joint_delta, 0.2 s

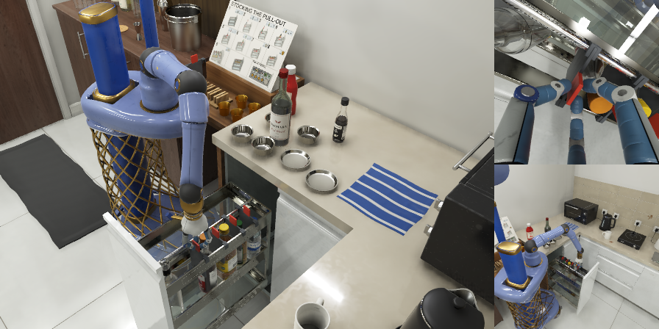R joints 33 72 -18 85 38 30 -142, 409 -355 293, 0 1 -100, 35 94 1, 17, tips 0 -16 146, 14 8 147, -14 8 146. Torso joints 579. Base. Camera 980 -1163 1480, -33 69 -65, 90 43 1

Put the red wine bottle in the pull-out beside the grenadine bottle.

R492469490522498511499501t500500500i500500500m500500500 B500500500
